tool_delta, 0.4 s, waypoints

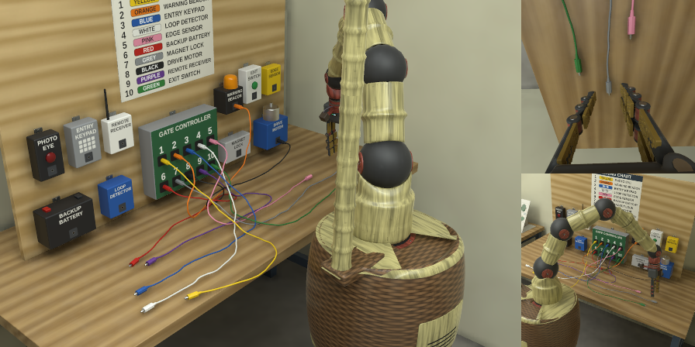R 273 888 2037, 8 99 11, -77 0 64, 44. Base. Camera 1733, 0 43 90, 100 0 0

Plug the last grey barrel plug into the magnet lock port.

R509501562500500500479
